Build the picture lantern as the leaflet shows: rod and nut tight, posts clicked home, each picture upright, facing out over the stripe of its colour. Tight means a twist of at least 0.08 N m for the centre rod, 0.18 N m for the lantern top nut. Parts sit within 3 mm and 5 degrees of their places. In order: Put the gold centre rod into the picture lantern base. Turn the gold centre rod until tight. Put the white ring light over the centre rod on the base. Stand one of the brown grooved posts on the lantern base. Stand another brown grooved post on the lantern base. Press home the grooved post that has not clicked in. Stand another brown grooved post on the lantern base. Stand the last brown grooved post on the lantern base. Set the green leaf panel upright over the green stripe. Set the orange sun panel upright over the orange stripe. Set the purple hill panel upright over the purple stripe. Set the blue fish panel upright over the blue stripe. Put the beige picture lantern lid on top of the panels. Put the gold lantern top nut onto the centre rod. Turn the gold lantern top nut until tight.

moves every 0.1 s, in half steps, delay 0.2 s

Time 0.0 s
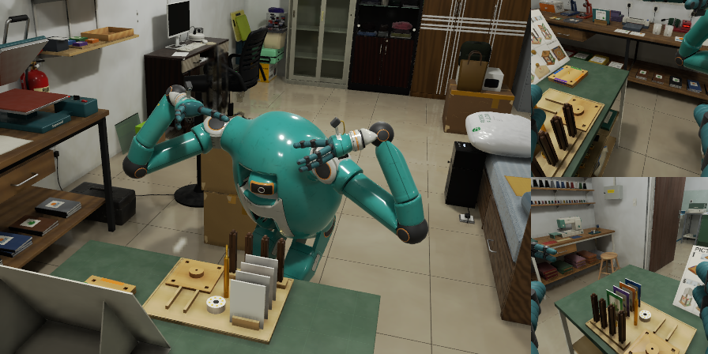C524 R459619616546508411411497454126t500425646i512574647m488574647e394678669 L532634594405530497496498600126t500575645i512426647m488426647e617685584

hold
R502492501e492488512 L502494501e493496493
R502476504499500502500e483466532 L503478502499500502500e481486485
R502460504e482446546 L502462504e476470482
R502448504499500502500e486434546 L501448503497500501500e476454482
R502444504e492434545 L502446501e480448487
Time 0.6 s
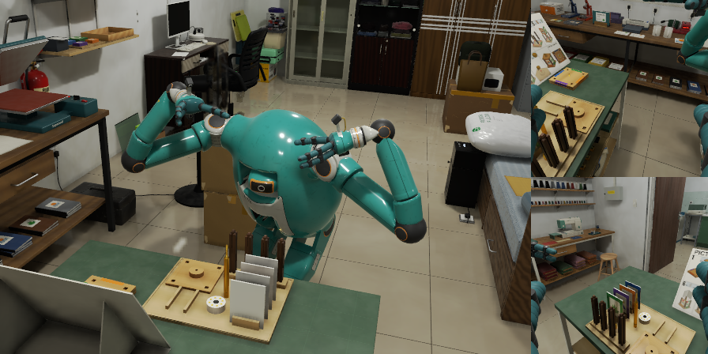C524 R460615616545507411411496454126t500425646i512574647m488574647e393674672 L532631594404529497496499600126t500575645i512426647m488426647e615683583

R502450504e497442544 L502450501e484454494
R500456500e502450544 L502454501e486460500
R499464497e505456547 L498462499e485468504
R496480495501500498500e509470552 L496478495503500499500e482484512
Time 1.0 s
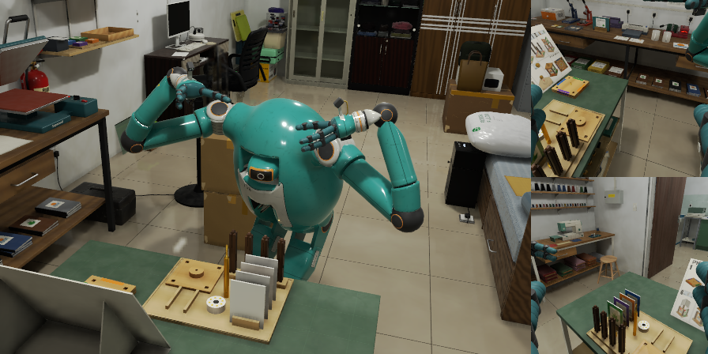C524 R460603617545507411411495454126t500425646i512574647m488574647e391660681 L533619595404529497496500600126t500575645i512426647m488426647e611673580

R493500493502500497500e505490539 L494496494504500498500e484498509
R494506494e499500519 L496504495
R498504496
hold
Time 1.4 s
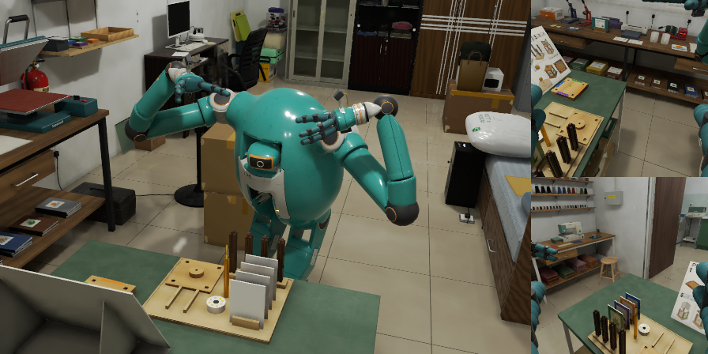C524 R459600616546508411411497454126t500425646i512574647m488574647e392653692 L532616594405530497497498600126t500575645i512426647m488426647e607669581

R502496501
Rt500503500i500497500m500497500
Rt500512500i500489500m500489500
Ri500489500m500489500 L500500500
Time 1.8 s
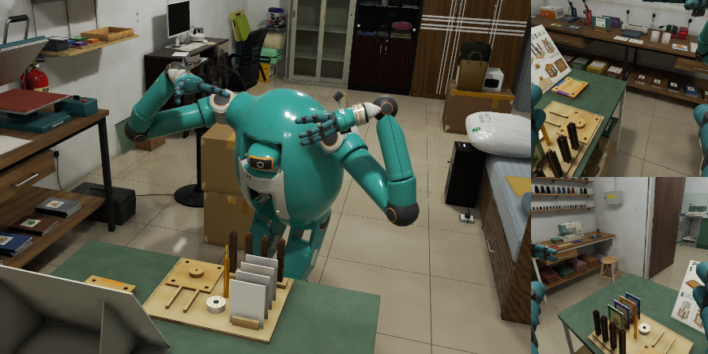C524 R459600615546507411411497454126t500425646i512574647m488574647e392653692 L532615594405530497496498600126t500575645i512426647m488426647e607669581

Rt500510499i500490499m500490499
Rt500507499i500490499m500490499
Rt500506500i500489500m500489500
Rt500506500i500488500m500488500
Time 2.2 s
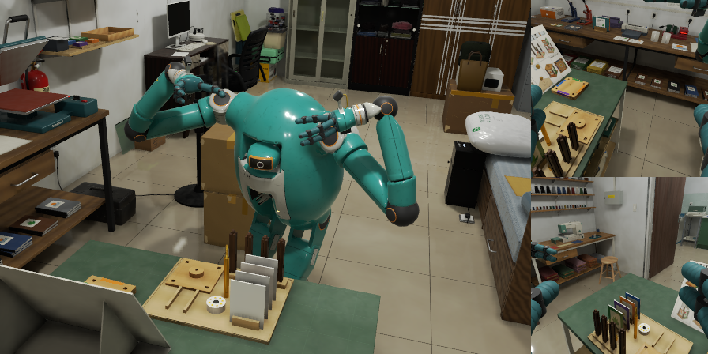C524 R459600615546507411411497454104t500439646i512560647m488560647e392653692 L532616594405530497496498600126t500575645i512426647m488426647e607669581

Rt500506500i500487500m500487500
Rt500507500i500488500m500488500
Rt500508500i500488500m500488500
Rt500509500i500488500m500488500
